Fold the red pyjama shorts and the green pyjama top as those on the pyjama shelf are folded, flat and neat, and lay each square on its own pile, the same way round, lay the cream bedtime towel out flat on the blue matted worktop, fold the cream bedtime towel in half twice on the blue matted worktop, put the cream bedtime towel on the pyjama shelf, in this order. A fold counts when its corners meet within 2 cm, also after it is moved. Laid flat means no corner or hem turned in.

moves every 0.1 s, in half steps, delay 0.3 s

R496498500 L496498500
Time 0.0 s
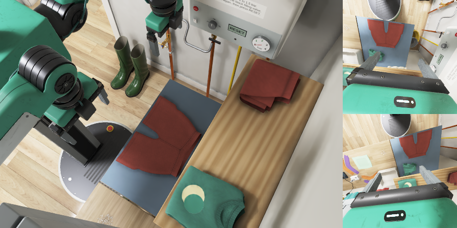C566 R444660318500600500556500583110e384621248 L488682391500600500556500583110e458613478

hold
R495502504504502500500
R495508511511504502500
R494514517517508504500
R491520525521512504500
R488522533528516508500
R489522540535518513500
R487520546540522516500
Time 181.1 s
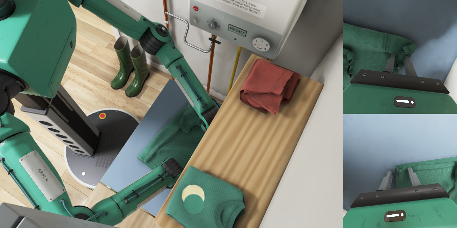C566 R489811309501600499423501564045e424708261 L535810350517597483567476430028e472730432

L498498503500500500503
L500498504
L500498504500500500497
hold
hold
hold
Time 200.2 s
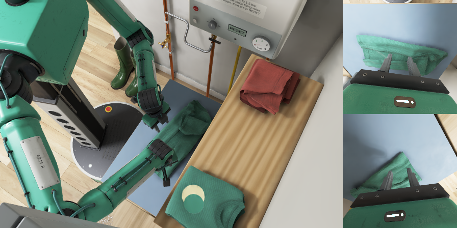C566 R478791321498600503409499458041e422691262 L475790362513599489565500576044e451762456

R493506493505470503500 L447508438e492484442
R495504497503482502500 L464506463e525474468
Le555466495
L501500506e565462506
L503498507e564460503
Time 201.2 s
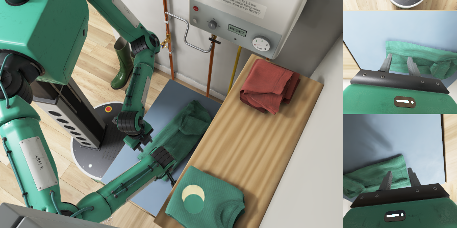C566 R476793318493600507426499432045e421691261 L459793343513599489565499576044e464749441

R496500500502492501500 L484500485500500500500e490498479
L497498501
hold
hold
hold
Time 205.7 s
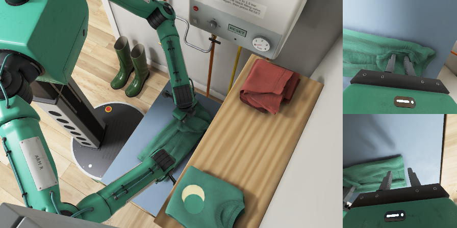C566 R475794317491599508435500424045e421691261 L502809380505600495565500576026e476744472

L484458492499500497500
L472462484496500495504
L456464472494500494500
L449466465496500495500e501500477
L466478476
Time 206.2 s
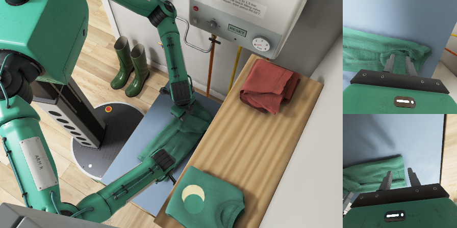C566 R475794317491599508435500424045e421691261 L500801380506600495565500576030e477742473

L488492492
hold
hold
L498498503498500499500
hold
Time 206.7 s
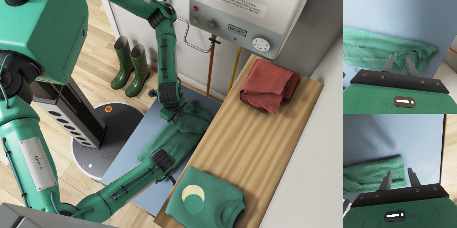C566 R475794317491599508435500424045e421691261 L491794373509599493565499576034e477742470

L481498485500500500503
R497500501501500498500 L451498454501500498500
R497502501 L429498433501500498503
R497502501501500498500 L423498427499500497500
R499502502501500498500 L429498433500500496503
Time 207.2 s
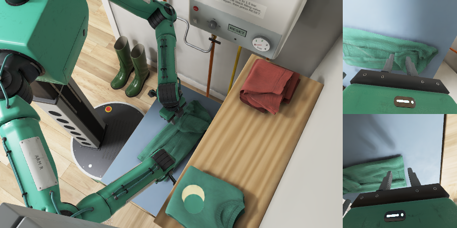C566 R475794317491599508435500424045e421691261 L490794372509599492565500576037e477743469

R500504504501500498500 L433498438
R500504504501500498500 L449498453501500498500e489492443
L477498481e514476471
L495496497e528466489
R498498503 L496498500498500499503e525470490
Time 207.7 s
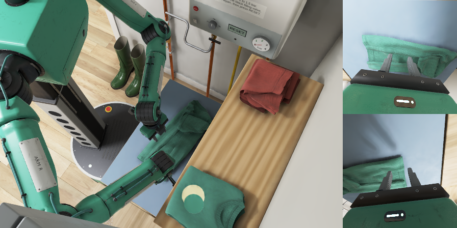C566 R475795317492599509435502424045e420691261 L471794353512599493565498576043e470746450

R498502503 L475498477e503484469
R496508502501500498500 L454500454501500498500e480496442
R496514502505500496500 L445510446504500498500e466502431
R496518500505502496500 L448522448507498497500e460502432
R498524503505502496500 L456536453507498497500
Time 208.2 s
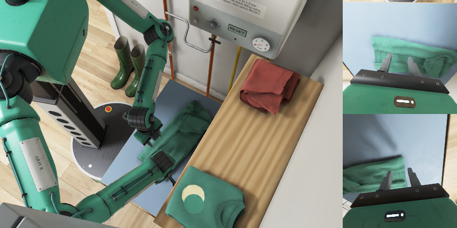C566 R476796317492599510435502424045e420692261 L467794348513599493565497576046e474740444

R498528506505500496500 L464540460504500498500
R498518506502500497500 L478528479501500498500
hold
L500498504500500500500
hold
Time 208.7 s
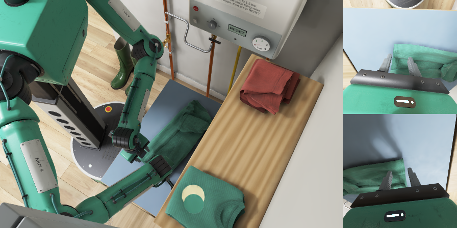C566 R475802317496599514434508425045e419695261 L454802334515599499564492576046e463741427

R499498502
L497496501
hold
hold
hold
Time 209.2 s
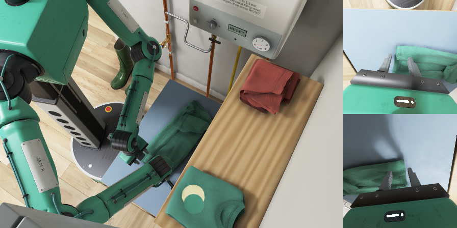C566 R475803317497599514434509425045e419695261 L453803334515599499564491576046e462742426

hold
Le512484493
Le521472490
L501500503e524468489
R499506502 L501508503e513480491
R498516503 L499518502e499496494
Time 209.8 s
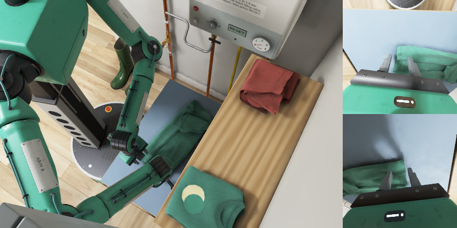C566 R475803317497599514434509425045e419695261 L453803334515599499564491576046e464739425

R498522503 L498522503
R499522502 L498524503
R497522501 L498524503
R496520502e512508508 L498524503
R498512503 L498516503
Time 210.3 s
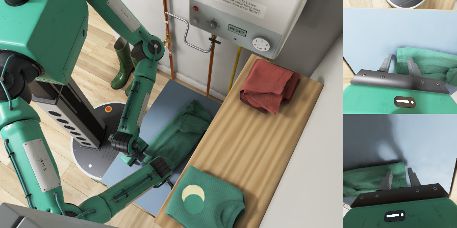C566 R475808317496599514434509425045e420698262 L454808334515599499564491576046e465738424

R501504503
hold
hold
R502500504500500500495 L501502506501500498494
R505500508501500498490 L505502508501500498489
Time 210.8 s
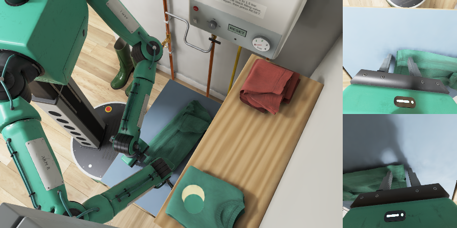C566 R475811318496599514434509425045e421699263 L453811334515599499564491576046e464739424

R504500509 L505502510
R504500509501500498492 L507502512501500498494
R505500510 L509502513502500497500
R505500508500500500495 L508502510502500497492
R504500509501500498500 L508502510
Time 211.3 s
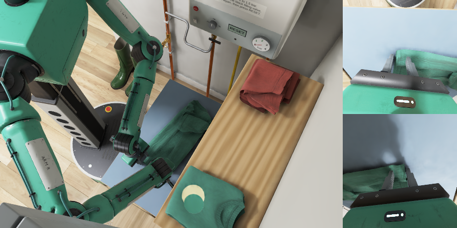C566 R476811319498599516435510425027e422699263 L454811335515599499564491576029e464739425

R502502508501502498494 L506502509503500499495
R503502507 L506502509
R503502507503500499494 L505502508501500498494
L505502508502498497500
R501502506501500498497 L503504507502498497497
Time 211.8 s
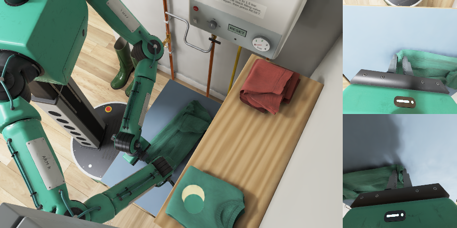C566 R477811320499599516434511426016e422700264 L455811336516599501564489576016e465739425

hold
R501502506 L501504506
R501502506501500498500 L501504506501500498500
hold
L502504504503500499495
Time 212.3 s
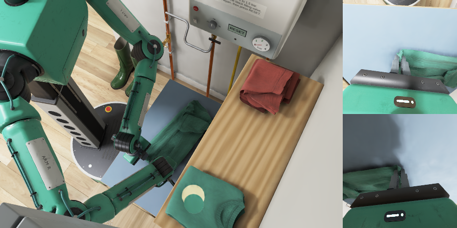C566 R478811321499598518434513426007e422700264 L456811337518598502563487576006e465739425

hold
L501504506500500500500
hold
hold
R501486506497500498500 L505486508495500497500
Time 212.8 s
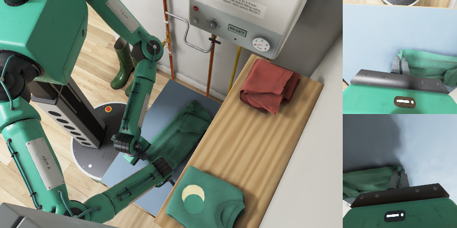C566 R478811321500598518434514426007e422700264 L456811337518598503563486576003e465738424

R504470509492500495500 L506470509490500496500
R508460514489500495500 L509458513489502495500e530486524
R508458517489502495495 L509456515490502494500e530482524
R511460516489502495500 L508458517489502495500
R513462517489500495500 L511462519489502495500
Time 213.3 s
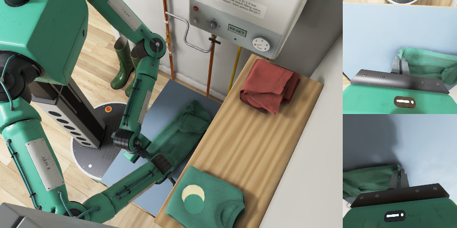C566 R479807322502599515435512425006e422699263 L457808338520598499563488577003e467738427

R515464521487500494500 L515464521489502495500
R519466526487500494500 L518466523487502494500
R523468531486502496500 L523468531486502496500
R527468536486502496500 L527468536486504496500
R530470538486502496500e552488533 L530470538486504496500
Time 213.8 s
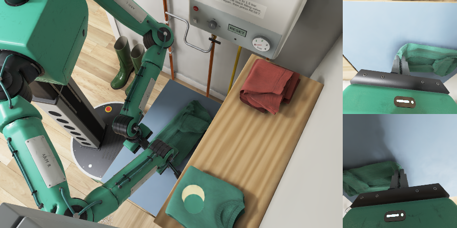C566 R483797326507600504434507425004e426694264 L461797343525596488564493576003e475735436

R530474538486500496500 L530474538488502497500
R518482523 L519484526492502497500
R504494509496500500500 Le509492513
L497498501
hold
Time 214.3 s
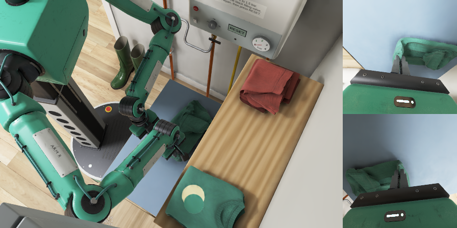C566 R490790335511599491434501425004e437692272 L469790352528593476566500575003e482733451

hold
R500498504500500500500
L500500507
hold
hold
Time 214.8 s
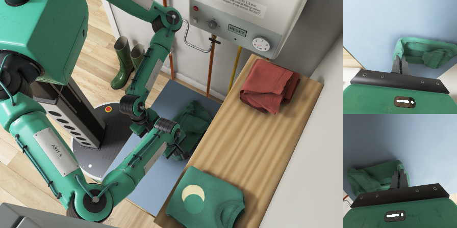C566 R490790335511599491434500425004e439692273 L469789352529593476567499575003e483732453

hold
Le491514506
L498498503499500502500e473542513
L498498503e456560517
Le448564514
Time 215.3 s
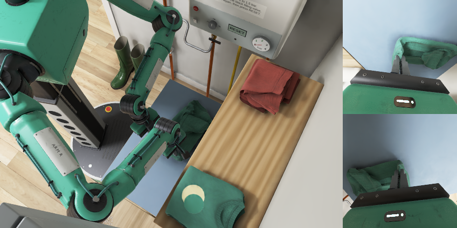C566 R490790335511599491434500425004e439692273 L469789352528593475567499574003e483733454

Le444562509
L496500502e441560507
Le437556502
Le436552500
Le452536498
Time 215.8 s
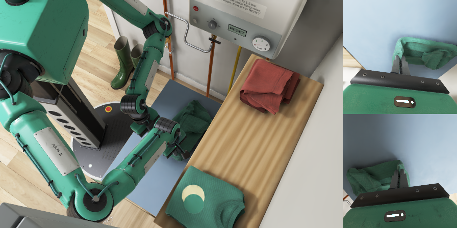C566 R490790335511599491434500425004e439692273 L469789352528593475567500575003e472746457

hold
hold
hold
hold
R500496504 L500498504
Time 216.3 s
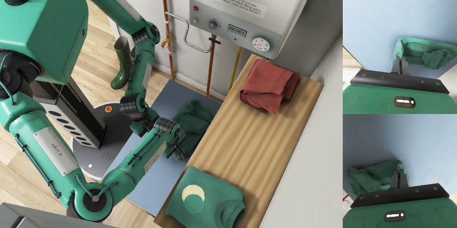C566 R490790335511599491434500425004e439692273 L469790352528593475566500575003e459757457

R509490515496502500500 L509490515496502500500
R519484529492502502500 L521484530492504502500
R529482537489502502500 L527482539489504502500
R530484538488502500500 L530484538490504501500
R528486534488502500500 L527488536490504501500
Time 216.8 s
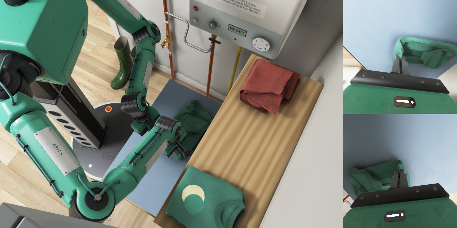C566 R492789337510599489433499426004e440692274 L471788354528592473567501574003e460757459

R525488532490502501500 L526488533490504501500
R525490532490502501500 L526490533490504501500
R525494535490502501500 L527494536490504501500
R527498536492502502500 L527498536492504502500
R527500536492502505500 L527500536495504504500
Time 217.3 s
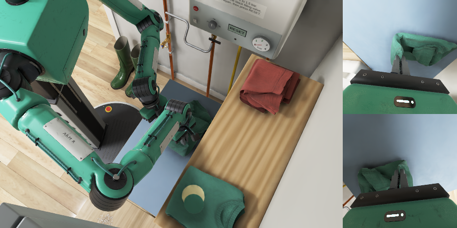C566 R500785347509597478432490428004e453692287 L480785364526589463570509571003e463756475

R526498533494502506500 L528500534494504506500
R526498533494502506500 L528500534494504506500
R526500533495502504500 L527500536494504506500
R526502533492502505500e528504553 L527502536495504504500
R526502533492502505500e527502555 L527502536494504506500
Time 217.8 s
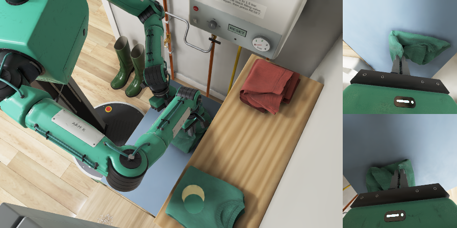C566 R508785356504596472431483430004e461693299 L488785374521588457572516567003e464753488

R526502533494502506500 L527502536494504506500
R526504533494504506500 L528504534494506506500
R526508533493504507500 L528510534495506508500
R526512533495502508500 L528514534496506510500
R526516533495502508500 L527516536495506508500e507480530
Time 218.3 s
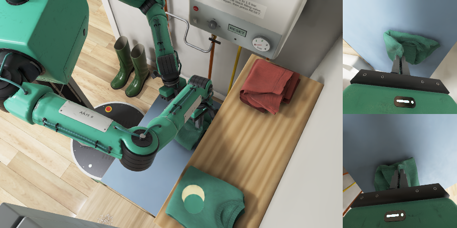C566 R515786364499595467431476432004e467695311 L495786382516586452574522564003e464751497

R524518529495504508500 L525520532495506508500
R521522527494504510500 L523524531494504510500
R518526523494502510500 L519528526495504511500
R516530520495502511500 L515532521497506512500
R514536516495502511500 L513538517497506512500
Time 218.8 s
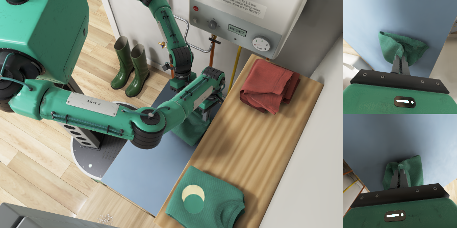C566 R522791373490592463431467436004e471700328 L503791391506585448575531559003e465746506

R509538513495502511500 L510538514498506511500
R503524507498502506500 L505526508500504507500
hold
L497498498500500500500
hold
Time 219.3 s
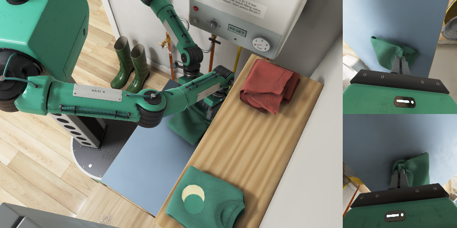C566 R527800378479589459434456439004e471710348 L507800397495583445574540554003e464746508

R497498498
hold
R498498499499500502500 L497498498
R497498498 L496498495
R495498497
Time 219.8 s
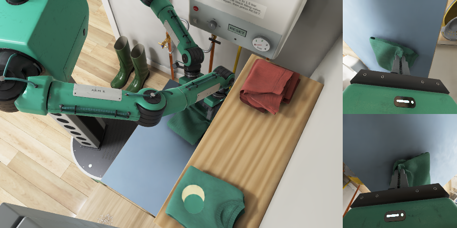C566 R527801378479589460433457439004e470711350 L507801397494583445574540554003e464746508

hold
L497498498
hold
hold
hold
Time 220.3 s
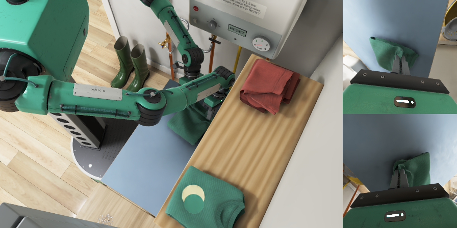C566 R527801378479589460434456439004e470711350 L507801396495583445574540554003e464746507

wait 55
R497496498501500498511 L497498498500500500511
R497496498501500498525 L497496498501500498526
R497496498
R497496498501500498515 L498496499501500498514
hold
R497498498504500498503 L498498499504498498503
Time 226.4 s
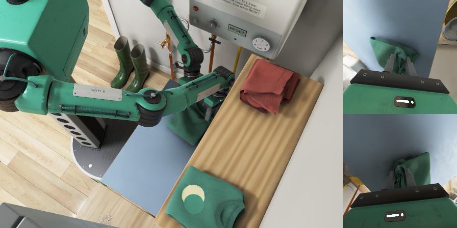C566 R527800378479589460433457439029e470711349 L507800396495584445574540554029e464746507

R496500500512498493500 L497500498512494493500
R495502497520496487503e501486439 L495502497520492487503
R494504494525496483500 L496504495524490485500
R496504495525496483500 L496508495522490483500
R498508499521498485500 L498512499520492487500
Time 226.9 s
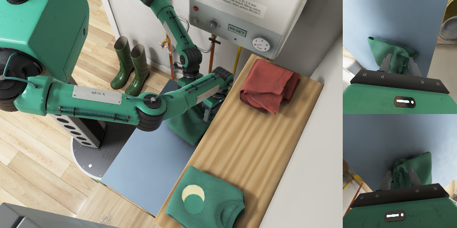C566 R527801378485593467432466435050e471709341 L507801396501588452574531560049e465746506

R499510502518498490500 L501514503516494489500
R501512506516498494500 L503514507514494492500
R505510508514498492500 L505512508514494492500
R508506510512500493500 L508504510512496493500
R510500514509500494500 L510500514507498493500
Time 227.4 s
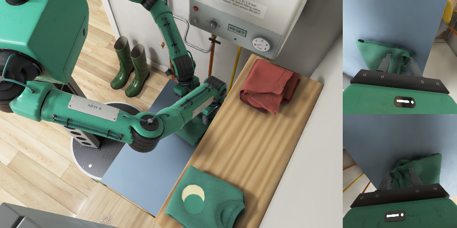C566 R527803378497599485431487429050e468709327 L507804396514594469572512569049e467747501

R513498517506500494500 L514500519506498494500
R514498519504500493500 L516500520505498496500
R513500517504500493500 L515498517505498496500
R510498514506498494500 L510496514506498494500
R506488506506498494500 L505486508506498494500
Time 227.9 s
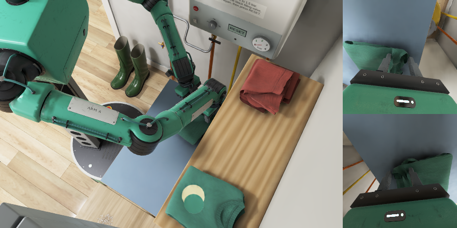C566 R530804381502600492431496428050e468710326 L510805400520595476570504571049e467747500

R502474501503500495500 L501472503503498495500
R500464500502500494500 L500460500502498497500
R497458501502502494500e505474484 L497454501502498497500e517484499
R489460495500510496500 L493454503500498496500
R480466487498518496500 L486460508499498494500
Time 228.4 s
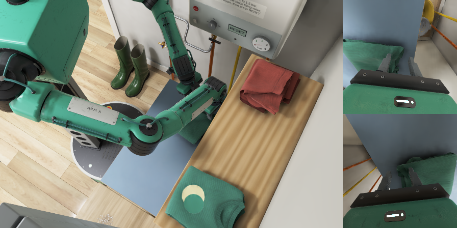C566 R533801383507600496431502428050e468710326 L512802402524595480569498573049e468746501

R466470479498522496500 L475462513499498494500
R453470470498524496500 L465464518499500494500
R439472461498524496500 L456464524498500492500
R435476461498522496500 L453468525
R455484474 L469480516499498497500
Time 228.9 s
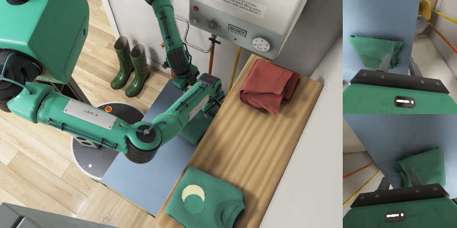C566 R528792380511599494422505437050e468703318 L509791404528594480567495574049e470743504

R483494489500504500500
L499500502500500500500
hold
hold
hold
